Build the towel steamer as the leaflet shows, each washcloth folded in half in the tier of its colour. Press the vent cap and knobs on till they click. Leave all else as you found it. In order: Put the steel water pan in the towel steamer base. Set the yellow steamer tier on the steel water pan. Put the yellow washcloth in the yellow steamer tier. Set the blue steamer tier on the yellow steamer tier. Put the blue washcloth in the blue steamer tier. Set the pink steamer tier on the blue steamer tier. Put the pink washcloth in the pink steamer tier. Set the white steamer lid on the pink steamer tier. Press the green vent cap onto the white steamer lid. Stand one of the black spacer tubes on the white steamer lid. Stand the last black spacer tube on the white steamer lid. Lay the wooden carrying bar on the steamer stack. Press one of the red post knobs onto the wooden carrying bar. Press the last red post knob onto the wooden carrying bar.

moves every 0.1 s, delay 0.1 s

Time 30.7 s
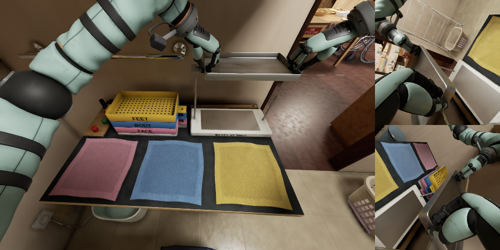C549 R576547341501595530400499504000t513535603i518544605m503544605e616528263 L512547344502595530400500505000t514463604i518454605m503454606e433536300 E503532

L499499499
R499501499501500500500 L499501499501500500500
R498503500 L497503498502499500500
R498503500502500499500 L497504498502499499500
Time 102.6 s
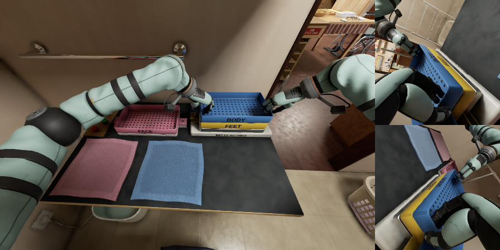C549 R576586342501595531400499505018t513524604i518555605m503555605e618561262 L512586344500595531400499504019t513477604i518445605m504445605e426556299 E503532

R489477483497510502500t500491500 L491477484496493498500
R485484478496513503500 L489484478496489497500
R482493475495515504500 L487493476495486496500
R480498473495515504500 L486498475495484496500
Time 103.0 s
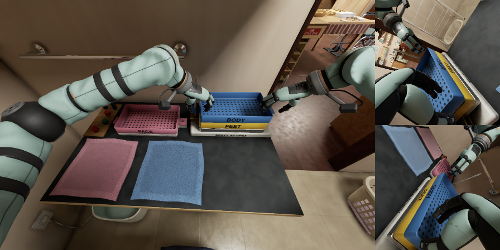C549 R571578335503597525402497521039t512514604i518565605m503565605e622555259 L509578337501597526400503492039t513486604i518435605m503435605e421551298 E503532

R479499474496515504500 L485499475495484496500
R478501475496516504500 L484501477495484496500
R477502477496516504500 L483503479495484497500
R474505481496516504500 L482506481496484498500
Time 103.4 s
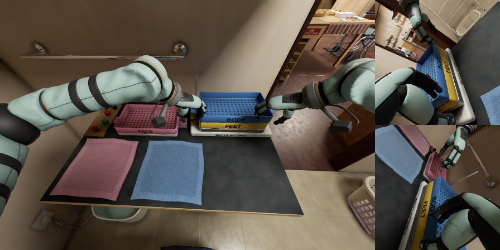C549 R562579324503598519410494544040t512513604i518566605m503566605e626552252 L502579327501598519406507467039t513486604i518434605m504435605e410549295 E503532

R472509484497516503500 L480509484496484498500
R470511486497517502500 L479511487496484499500
R469513488497517502500 L478513488497484499500
R468513488497517502500 L478514488497484499500
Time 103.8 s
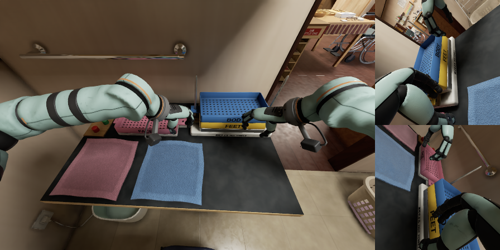C549 R549584317503599514425493565040t512513604i518566605m503566605e626551253 L494584321499599514417507445039t513486604i518434605m504435605e402549290 E503532

R468513488497517502500 L478514488497484499500
R468513488498517502500 L478513488497484499500
R468513488498517502500 L478513488497484499500
R468513488498517502500 L478513488497484499500
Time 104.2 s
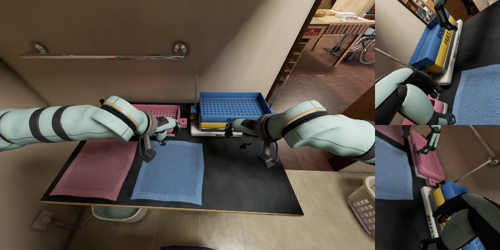C549 R536591312504600509444495583040t512513604i518566605m503566605e619556264 L484590316499600509433506426039t513486604i518434605m504435605e395550286 E503532

R469513488498517502500 L478513488497485499500
R469513488497517502500 L478514488497485499500
R468513488497517502500 L478514488497484499500
R468513488498517502500 L478514488497484499500
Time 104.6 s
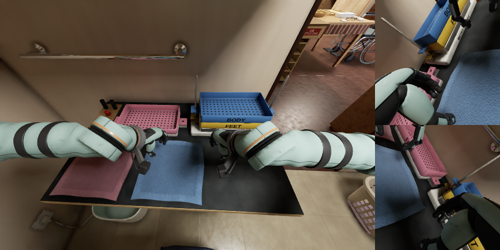C549 R522597307503600504467497594040t512513604i518566605m503566605e605561276 L474597311499600505453504412039t513486604i518434605m504435605e390551281 E503532

R470513488498517502500 L479514488497484499500
R472517488498515502500 L481517488498485500500
R476520489498513502500 L484520488498488500500
R487520491498508501500 L491520491499493500500
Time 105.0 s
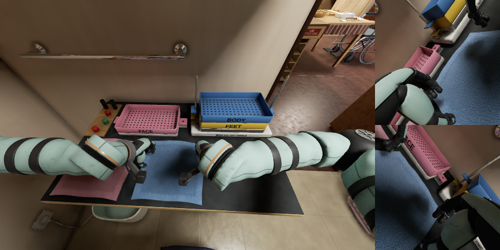C549 R509605303501600501490499599040t512513604i518566605m503566605e587564287 L465605306500600501474501403039t513486604i518434605m504435605e385553276 E503532

R496517494 L497517494
R501510496 L501510497
hold
R501499499 L501499499
